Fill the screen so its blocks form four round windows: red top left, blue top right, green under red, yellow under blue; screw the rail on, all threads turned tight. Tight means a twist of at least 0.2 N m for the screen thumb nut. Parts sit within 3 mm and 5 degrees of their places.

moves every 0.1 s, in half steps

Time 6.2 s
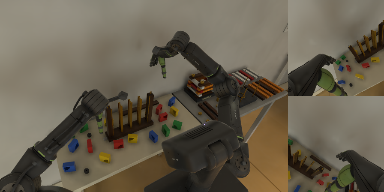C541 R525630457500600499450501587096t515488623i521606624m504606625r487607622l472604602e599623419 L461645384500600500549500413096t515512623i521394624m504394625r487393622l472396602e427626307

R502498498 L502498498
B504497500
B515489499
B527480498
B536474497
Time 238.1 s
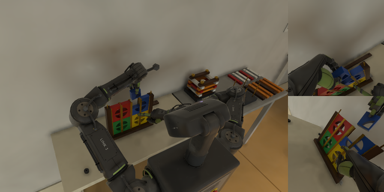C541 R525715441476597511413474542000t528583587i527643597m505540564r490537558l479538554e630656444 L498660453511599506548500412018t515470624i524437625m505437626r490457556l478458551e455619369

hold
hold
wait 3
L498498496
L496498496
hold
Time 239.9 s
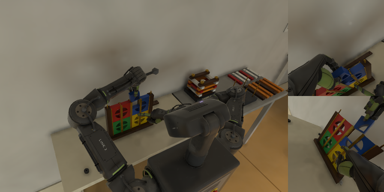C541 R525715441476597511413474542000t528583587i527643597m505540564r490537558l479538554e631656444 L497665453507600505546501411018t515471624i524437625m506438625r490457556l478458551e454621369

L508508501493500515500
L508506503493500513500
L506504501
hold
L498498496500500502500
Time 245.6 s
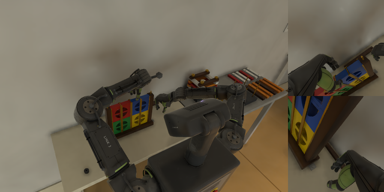C541 R538723484492599506421490561029t515507625i524551626m506550625r490540566l478540559e630652444 L498670454499600501546501411037t515480624i524427625m506427626r490460566l479461560e458621373

Rt501507500i500502500
Rt519512500i504519503m501510504r500500502l501499500
Rt545534491i507554498m502537507r499503524l501498508
Rt552555475i507577482m500576496r495536552l495512534
Rt533569459i500569471m498581481r492588539l485550543
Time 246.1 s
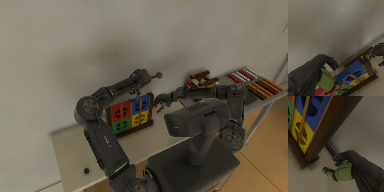C541 R538723484492599506421490561040t558540618i531601625m508589633r489544594l480538572e630652444 L498670454499600501546501411037t515480624i524427625m506427626r490460566l479461560e458621373

Rt496565456i498539476m496559475r494595510l481576521
Rt483541471i496514488r497568481l484570492
Rt488515490i498505495m499510491r501517491l493534486
R500496498t495500503i499497503m500491506r501500500l499512491
Rt496490512i501488511m500439518r502467516l502491507
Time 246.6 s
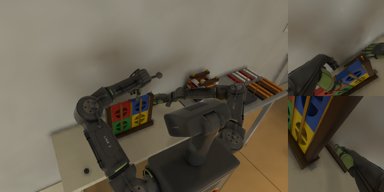C541 R538723484492599506421490560027t559601576i527640601m504646609r483636606l459618590e630651444 L498670454499600501546501411037t515480624i524427625m506427626r490460566l479461560e458621373

Rt487484516i502475518m501399490r505418502l509452514
Rt478480514i502480514m501410449r506406461l517421489
Rt480485508r505436442l516433458
Ri500491504r502481454
Rt496497501l504496476
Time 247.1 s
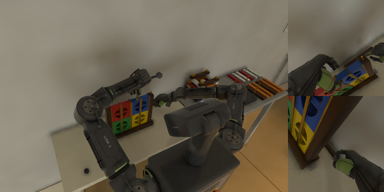C541 R538723484492599506421490561000t534580594i529615619m506539570r490536566l478536564e630651444 L498670454499600501546501411037t515480624i524427625m506427626r490460566l479461560e458621373

Rt499498501m500501494r500501494l501500494
R500492498500502500500t500499500r500501496l500501496
R500476500m500501496r500500498l500500498
R503464510500502498500r500501498l500500498
R509470529500504496500t499500500l500500498
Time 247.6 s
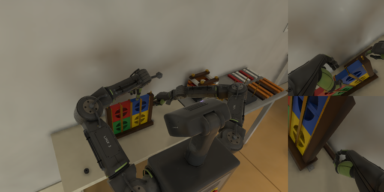C541 R538719485492600506422490562000t533578595i529610621m506540564r490537559l478537556e630650444 L498670454499600501546501411037t515480624i524427625m506427626r490460566l479461560e458621373

R512486547498508496500l500501499
R515506555496508496500l500501499
R517516559495508494500
R518504565495508494500
R518496567495508494500
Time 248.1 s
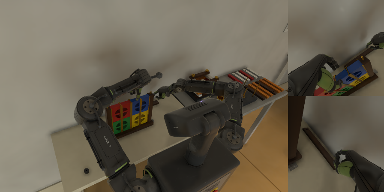C541 R543719501497600502426497567000t532578595i529610621m506540564r490538558l478538554e625650446 L498670454499600501546501411037t515480624i524427625m506427626r490460566l479461560e458621373

R518512561497510494500
R514530549500508496500e469514511
R508536527500504498500
R503530510
R500516500
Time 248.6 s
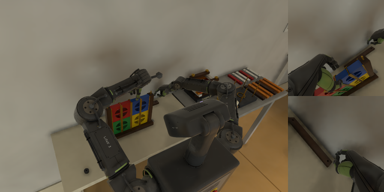C541 R546727512500600499430500571000t532578595i529610621m506540564r490538558l478538554e619654448 L498670454499600501546501411037t515480624i524427625m506427626r490460566l479461560e458621372

R500506498
hold
hold
R498496498500502500500
hold
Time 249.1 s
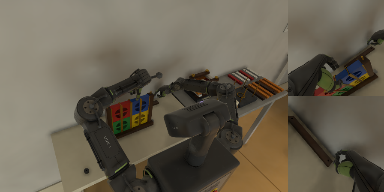C541 R546728512500600500430500572000t532578595i529610621m506540564r490538558l478538554e619655448 L498670454499600501546501411037t515480624i524427625m506427626r490460566l479461560e458621372

hold
R500514496
R501530494
R502532496
R500526496502502500500
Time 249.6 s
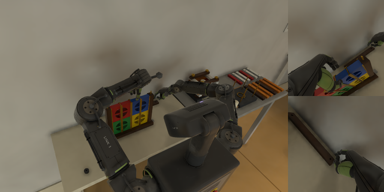C541 R547733512500600500430500572000t532578595i529610621m506540564r490538558l478538554e618657449 L498670454499600501546501411037t515480624i524427625m506427626r490460566l479461560e458621373

R498522496
R500520496500500500500
R500510498
R500500498
R503498490
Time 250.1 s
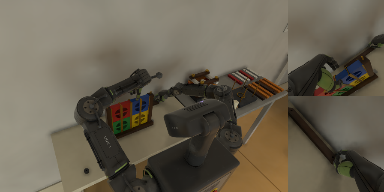C541 R546738512500600500431500572000t532578595i529610621m506540564r490538558l478538554e617659449 L498670454499600501546501411037t515480624i524427625m506427626r490460566l479461560e458621372

R508498479
R512496477e518490494
R512496477e516486495
R510498475
R508494477
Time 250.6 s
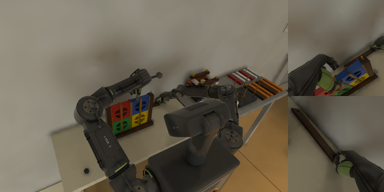C541 R549738506500600500431500572000t532578595i529610621m506540564r490538558l478538554e622656448 L498670454499600501546501411037t515480624i524427625m506427626r490460566l479461560e458621373

R505484488
R502472496
R498462500
R496458500
R498462500
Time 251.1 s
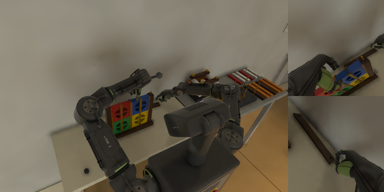C541 R550731506500600500431500572000t532578595i529610621m506540564r490538558l478538554e624654446 L498670454499600501546501411037t515480624i524427625m506427626r490460566l479461560e458621373

R498466500
R498480498
hold
R500498498
hold
R500496498
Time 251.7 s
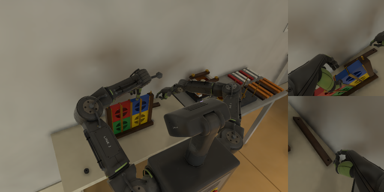C541 R550727506500600500431500572000t532578595i529610621m506540564r490538558l478538554e625652446 L498670454499600501546501411037t515480624i524427625m506427626r490460566l479461560e458621373

R496488498500504500500
R492482499500510500500
R486492499500514500500e478486506
R482502500500516500500
R480498502500518500500
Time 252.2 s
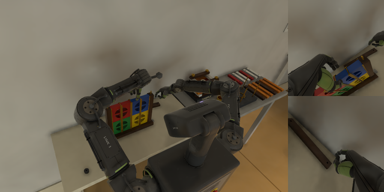C541 R546726507500600500440500580000t532578595i529610621m506540564r490538558l478538554e622650447 L498670454499600501546501411037t515480624i524427625m506427626r490460566l479461560e458621373

R480492504500518500500
R486500503500514500500
R492508499502508500500e488510505
R496508498502504500500e496520504
R498502498500502500500e500516502
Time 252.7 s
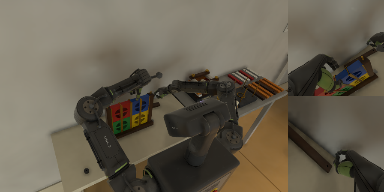C541 R544727508500600500447500585000t532578595i529610621m506540564r490538558l478538554e618651448 L498670454499600501546501411037t515480624i524427625m506427626r490460566l479461560e458621373

hold
R500498498
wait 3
Rt500493508i499499501m500499504
Rt497472524i497498502m500499522r500500502
Rt490436532i496497503m500526553l501500501
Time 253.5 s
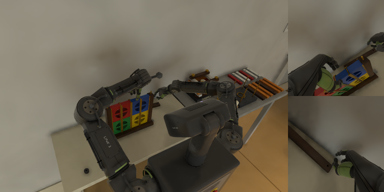C541 R544727508500600500448500585000t531563611i527610622m506538578r490538559l478538554e618652448 L498670454499600501546501411037t515480624i524427625m506427626r490460566l479461560e458621373

Rt488427522i496493503m500559555r500501505l501500502
Rt486439505i497497501m501558536l501501504
Rt491466496
Rt494483496i500504499m501518500r500500502
Rm500511500r500500502
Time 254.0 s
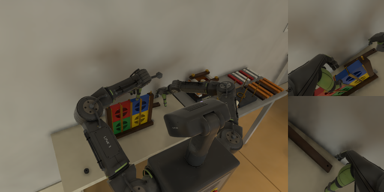C541 R544727508500600500448500585096t515490624i523604625m506601626r490539564l479538558e618652448 L498670454499600501546501411037t515480624i524427625m506427626r490460566l479461560e458621373

Rt499497499l500501501
Rt500506501i500494501m500494500r500501502
Rt500511501i500486501m500489499
Rt500515501i500487501m500489500
Rt500512500i500490500m500489500
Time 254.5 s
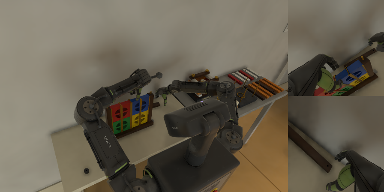C541 R544727508500600500448500585077t515501625i524592626m506594625r490540566l479539559e618652448 L498670454499600501546501411037t515480624i524427625m506427626r490460566l479461560e458621373

Rt500511500i500490500m500488500
Rt500512500i500490500m500488500
Rt500506500i500491500m500494500
Rt500504500i500496500m500495500
Rt500499500i500500499m500499500
Rt500506499i500497499m500495499r500501499l500500499
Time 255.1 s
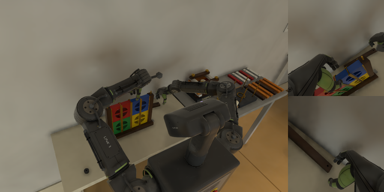C541 R544727508500600500448500585053t515513625i524580626m506581626r490540566l479539559e618652448 L498670454499600501546501411037t515480624i524427625m506427626r490460566l479461560e458621373

Rt500502500i500499500m500498500r500501500l501500500
Rt500507499i500495500m500496499r500500499
R500496498500502500500t500499500i500501500m500501500r500500501l500500501
R498492498500504500500i500501500m500501500
R494486499500506500500
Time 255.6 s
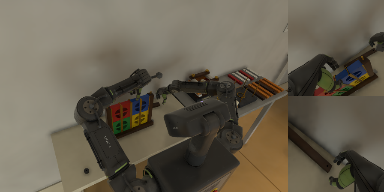C541 R544727508500600500449500586047t515516624i524578625m506579625r490540566l479539560e618652448 L498670454499600501546501411037t515480624i524427625m506427626r490460566l479461560e458621373

R490492497500510500500
R486500499502512500500
R486500499500510500500
R488494501500510500500
R492498501500510500500
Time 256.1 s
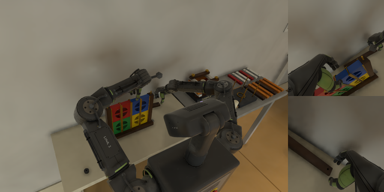C541 R541726508500600500457500591049t515515624i524579625m506579625r490540567l478539560e614651449 L498670454499600501546501411037t515480624i524427625m506427626r490460566l479461560e458621373

R494504501500506500500
R496506498500504500500
hold
hold
hold
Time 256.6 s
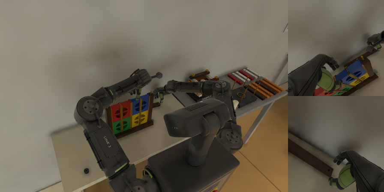C541 R540727509500600500461500592049t515515624i524579625m506579625r490540567l478539560e613652450 L498670454499600501546501411037t515480624i524427625m506427626r490460566l479461560e458621373

R500512500
R498526500502502500500
R498530500
R500528498
R500526498
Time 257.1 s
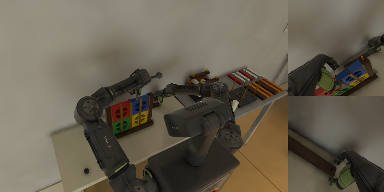C541 R540735509500600500462500592049t515515624i524579625m506579625r490540567l478539560e611656450 L498670454499600501546501411037t515480624i524427625m506427626r490460566l479461560e458621373

R500522498
R500512498
hold
hold
Rt500512500i500488500m500488500
hold
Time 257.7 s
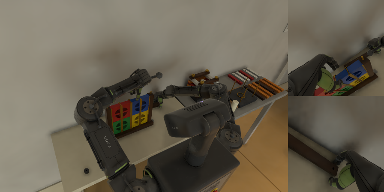C541 R540737509500600500462500592046t515515624i524576625m506577625r490540567l478539560e610657450 L498670454499600501546501411037t515480624i524427625m506427626r490460566l479461560e458621373

Rt500512500i500488500m500488500
Rt500511500m500495500
Rt500499500i500499500m501500500
Rt501512497i499494498m500495498r500500498l501500499
Rt502523492i498488496m499489495r500500497l501500497
Rt504533488i498485495m499485494
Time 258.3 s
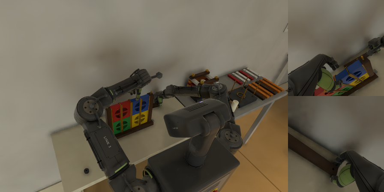C541 R539737509500600500462500592027t515524624i524566625m506566625r490540565l479539559e610657450 L498670454499600501546501411037t515480624i524427625m506427626r490460566l479461560e458621373

R508498501i498485495r500500497l500500497e498492500
R521496506t504532489i498483495m500485494r500500497l500500498e506492499
R533494513t503531489l500500498
R546494518500502500500r500500497l501501498
R552494519
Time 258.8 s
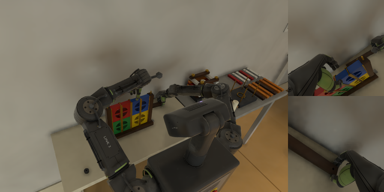C541 R546737512500600500462500593026t515525624i524565625m507566625r491540561l479540555e614656450 L498670454499600501546501411037t515480624i524427625m506427626r490460566l479461560e458621373

R554496521r500500497l500501498
R554496521
R552496521r499501497l500500498
R552496521
R552498519l500501498e518500494
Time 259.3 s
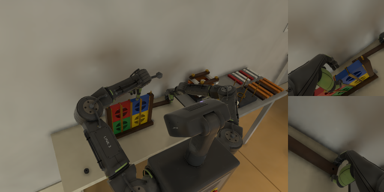C541 R561737519500600500462500593026t514525624i524565625m507566625r490541557l479541552e623658447 L498670454499600501546501411037t515480624i524427625m506427626r490460566l479461560e458621373

R546498516
R533500513t504532488r500502499
R521500506
R508500501
hold
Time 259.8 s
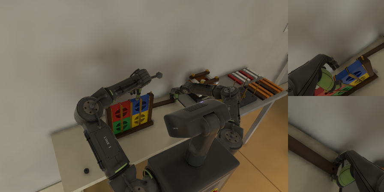C541 R569737522500600500462500593026t515525624i524565625m507566625r490543556l478542551e626658446 L498670454499600501546501411037t515480624i524427625m506427626r490460566l479461560e458621372

L500498498
hold
Rt502517496i499492498m499492498
Rt500501500i500499500m500499500
Rt500498500i500502500m500502500
Rt500496500i500504500m500504500
Rt500491500i500511500m500510500r500499502l500499501
Rt501488500i500513500m500513500r500497503l501497503
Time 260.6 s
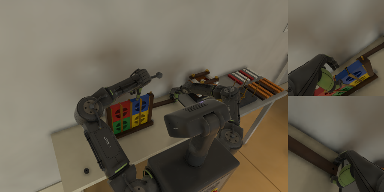C541 R569737522500600500462500593034t514522624i524571626m507571625r490542556l478542551e625658446 L498670454499600501546501411037t515480624i524427625m506427626r490460566l479461560e458621373

Rt501488500i499511499m499508500r500498506l501498505
Rt501491500i499507499r500499504
Ri500501500r500500503l500500502
Rt500498500i500498500r500500502l500500502
Rt500504500i500499500m500499500r500500504l500500504
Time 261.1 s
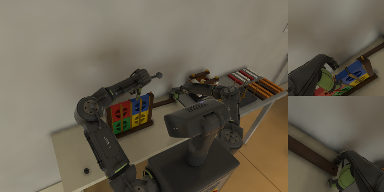C541 R569737522500600500462500593055t515510624i523580625m506579625r490540563l478539557e625658446 L498670454499600501546501411037t515480624i524427625m506427626r490460566l479461560e458621373

Rt500511500i500497500m500496500r500500502l500500502
Rt501518499i500495500m500493499r500501499l500501499
Rt501520497i500493499m500492498r500500497l501501497
R500490498t500498500i500501500m500503500r500500502l501500501
R498474498t499489501r500500502
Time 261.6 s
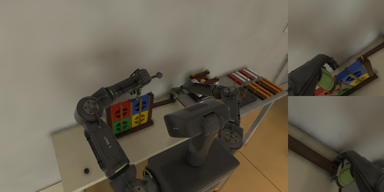C541 R570736522500600500462500593038t516523623i523576625m506575624r490540564l479540558e626658446 L498670454499600501546501411037t515480624i524427625m506427626r490460566l479461560e458621373

R496452496t499486502m500506502r500500502l500499503
R493440493t500495500m500502500r500500501
R479442486m500501500r500500501
R454456476t500501500e486478503
R435474470500498500500e469478511
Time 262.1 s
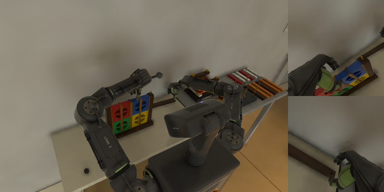C541 R562723519500600500462500593050t515514624i523579625m506579625r490540566l479539560e627653445 L499670454499600501546501411037t515480624i524427625m506427626r490460566l479461560e458621372

R429492466
R427494464500498500500
R423478465500498500500
R427478464500496500500
R435498468e455494510
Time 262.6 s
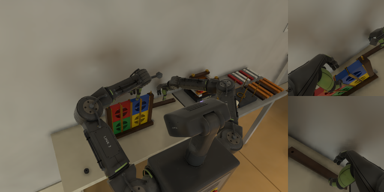C541 R542721510500600500460500592049t515514624i523579625m506579625r490540566l479539560e617649448 L498670454499600501546501411037t515480624i524427625m506427626r490460566l479461560e458621373

R452520476
R475528488
R491528495
R498516496
R500504496
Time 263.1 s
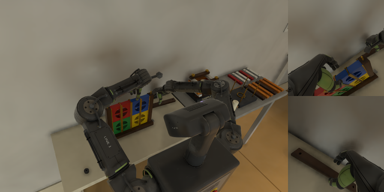C541 R537727508500600500460500592049t515514624i523579625m506579625r490540566l479539560e611651450 L499670454499600501546501411037t515480624i524427625m506427626r490460566l479461560e458621373

hold
hold
hold
R502510498
R502524498500498500500
R502530498
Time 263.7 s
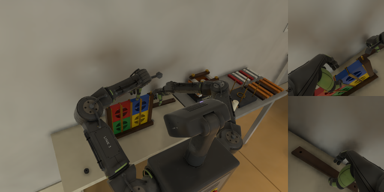C541 R538730508500600500459500591049t515514624i523579625m506579625r490540566l479539560e611653450 L498670454499600501546501411037t515480624i524427625m506427626r490460566l479461560e458621373

R500528498
R500526496
R500520496
R500510498
hold
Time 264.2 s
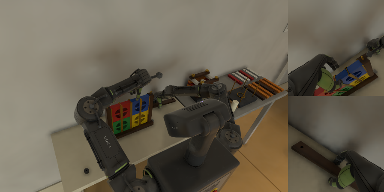C541 R538737508500600500459500591049t515514624i523579625m506579625r490540566l479539560e610657451 L498670454499600501546501411037t515480624i524427625m506427626r490460566l479461560e458621373

hold
R498498496
hold
Rt500506500i500494500m500494500
Rt500512500i500488500m500488500
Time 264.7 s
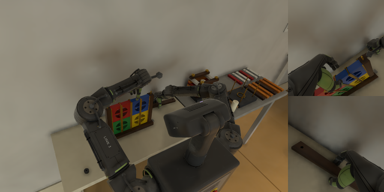C541 R538737508500600500459500591044t515517625i523576625m506576625r490540566l479539560e609657451 L498670454499600501546501411037t515480624i524427625m506427626r490460566l479461560e458621373

Rt500512500i500488500m500488500
Rt500511500i500488500m500488500
Rt500505500i500495500m500498500
Rt501510497i499497499m500496498r500500499l500500499
Rt502521493i499493497m500492496r500500497l501500497
Rt503529489i498488495m499487494
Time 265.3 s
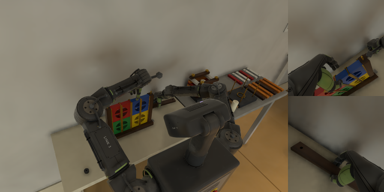C541 R538737508500600500459500591027t515525624i524567625m507567625r490540565l479539559e609657451 L498670454499600501546501411037t515480624i524427625m506427626r490460566l479461560e458621373

R500494498t503527491r500500497 L498494496
R500482498t502528491i498485496m499485495r500500497l501500497e496486500 L495480492500502498500
R500466498t502527491 L491466485500504498500
R498454496r500500497 L474464462500508500500
R497446494r500500497l500500498 L460472439500512500500
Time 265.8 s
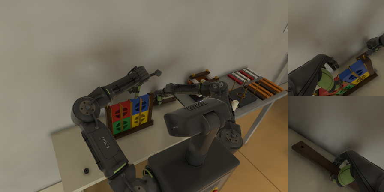C541 R538731508500600500459500591026t515526624i523567625m506567626r491540560l480539555e610653450 L496665450500600500543501409037t515480624i524427625m506427626r490460566l479461560e455619368

R490424495498500500500 L447484424500512500500e437500427
R479408492496498500500 L442500415500514500500e434508418
R469400487496498500500t502528490r499501498l500501499 L442506413500514500500e434520414
R462400481496500500500 L440506415500514500500e438528413
R455402472496500500500 L440502415498516500500e446530409
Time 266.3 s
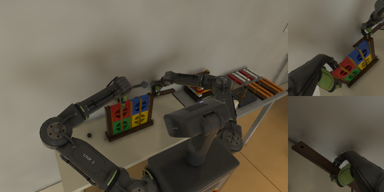C541 R531708505499600497458502591026t515526624i523567625m506567626r490541557l479540552e609643449 L480664429500600501530501405037t515480624i524427625m506427626r490460566l479461560e437623346

R451408464498498498500m500486494r500501499l500501499 L442496415498516498500e453534404
R448414455498496498500 L442490415498514498500e461538403
R447420447 L442484415500514500500e471538404
R446426439502498500500m499486494r500502499l500501499 L442482417500514500500
R446432431502496500500 L444484419498514500500
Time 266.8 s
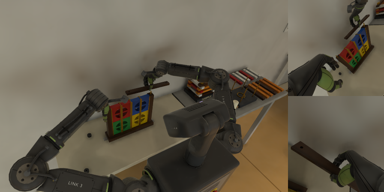C541 R516685492500600496456504590026t515526624i523567625m507567626r490542556l478541551e601631446 L463662406501600501517501401037t515480624i524427625m506427626r490460566l479461560e427633318

R447438426502496500500e464460483 L447494422498514502500
R451442424502496500500e466456479 L454506434498512500500
R453442420502496500500e466458477 L472518456498508500500
R454444418502496500500e464462475 L490524481500504500500
R458448417502498500500e463462473 L499518494
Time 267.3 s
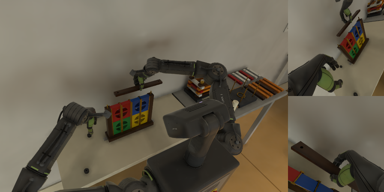C541 R502669471501600498453502588026t515526624i523567625m507567626r490543556l478542551e591620440 L453664391501600501507501400037t515480624i524427625m506427626r490460566l479461560e425644302

R462450417502498502500e463464471 L502508498
R464462417e465468473
R469480424502498500500
R479500450
R492518475500498500500
